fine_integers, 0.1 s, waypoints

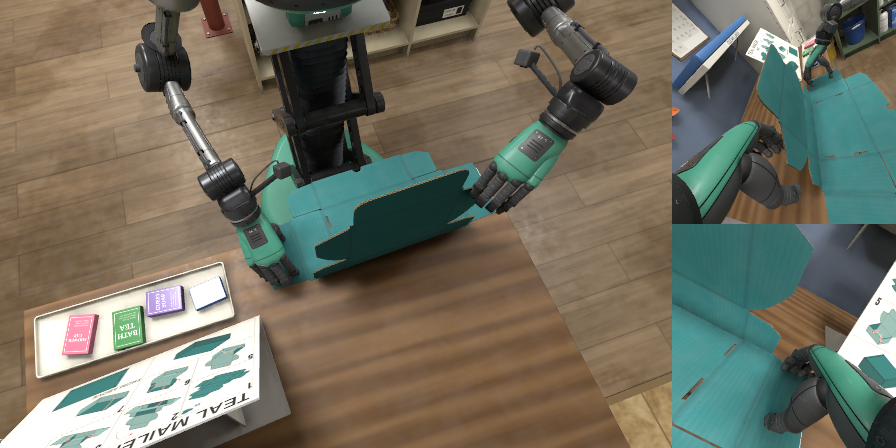R 445 -215 819, 2 24 -97, 100 4 3, 68, tips 15 5 125, 21 87 126, 4 89 125, -12 90 121, -27 91 109. L 485 169 986, 2 -4 -100, -42 91 -4, 55, tips 15 -12 124, 21 -81 125, 4 -82 125, -12 -83 122, -27 -84 110. Base. Camera 700 -198 1598, -35 12 -93, 31 95 1
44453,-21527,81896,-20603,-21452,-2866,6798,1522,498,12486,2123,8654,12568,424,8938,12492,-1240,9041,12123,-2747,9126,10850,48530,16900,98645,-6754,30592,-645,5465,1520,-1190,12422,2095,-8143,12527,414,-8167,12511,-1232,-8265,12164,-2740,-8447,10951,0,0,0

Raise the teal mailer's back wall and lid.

44252,-21451,80667,-20551,-21398,-2790,5048,1522,1798,12486,2126,8174,12569,413,8452,12514,-1284,9047,12095,-2736,9126,10853,48967,16622,96929,-2421,31159,-2053,5496,1530,-1184,12422,2115,-8079,12522,410,-8151,12506,-1235,-8253,12162,-2738,-8435,10953,23,-36,-1
